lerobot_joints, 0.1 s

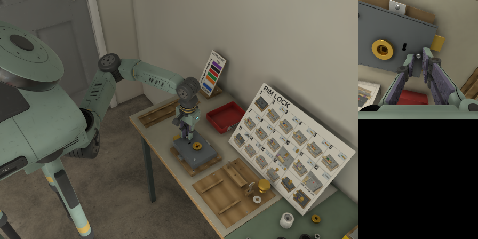R joints -45 98 79 119 77 95 95, 626 -112 67, -1 0 -100, -16 99 0, 16. Torso joints 546. Base. Camera 21 -814 1106, 43 55 -72, 77 -63 -1
{"j1.pos": -44.9, "j2.pos": 98.3, "j3.pos": 79.4, "j4.pos": 118.7, "j5.pos": 77.2, "j6.pos": 95.0, "j7.pos": 95.5, "grip.pos": 14, "t1.pos": 546.0, "forward.pos": 0.0, "left.pos": 0.0, "turn_left.pos": 0.0}

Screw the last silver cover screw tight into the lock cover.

{"j1.pos": -46.2, "j2.pos": 100.9, "j3.pos": 80.8, "j4.pos": 119.2, "j5.pos": 75.8, "j6.pos": 92.2, "j7.pos": 66.3, "grip.pos": 14, "t1.pos": 546.1, "forward.pos": 0.1, "left.pos": 0.0, "turn_left.pos": 0.0}
